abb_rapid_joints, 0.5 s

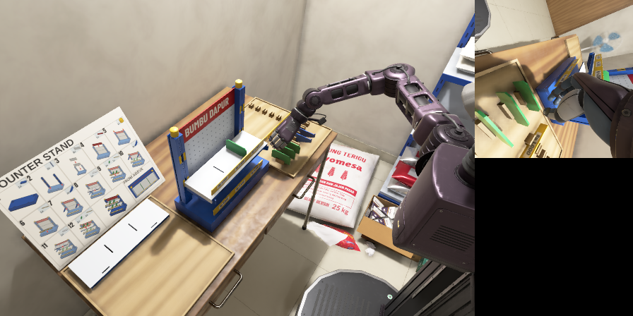R joints 92 68 -109 99 114 -38 -82, 512 -257 93, 45 -9 -89, 5 100 -7, 14, tips 13 26 104, 18 53 106, 3 53 105, -11 53 102, -23 55 92. Torso joints 574. Base. Camera 291 555 873, 30 -63 -72, -90 -44 0
MoveAbsJ [92.2,68.2,-108.7,98.6,113.5,-37.7,-82.0], vmax, fine, tool0;
g_MoveTo 14.4;
Set_thumb [13.2,25.8,104.5];
Set_index [17.6,52.8,105.7];
Set_middle [2.9,52.8,104.8];
Set_ring [-10.6,53.4,102.5];
Set_little [-22.9,54.8,91.6];
Set_torso [573.8];
Set_base [0.0,0.0,0.0];

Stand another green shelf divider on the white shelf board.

MoveAbsJ [90.7,67.7,-108.9,97.9,113.8,-36.3,-83.1], vmax, fine, tool0;
g_MoveTo 14.0;
Set_thumb [13.1,25.9,104.5];
Set_middle [2.9,52.0,104.8];
Set_ring [-10.5,52.9,102.8];
Set_little [-22.6,54.5,91.5];
Set_base [0.0,0.1,0.0];
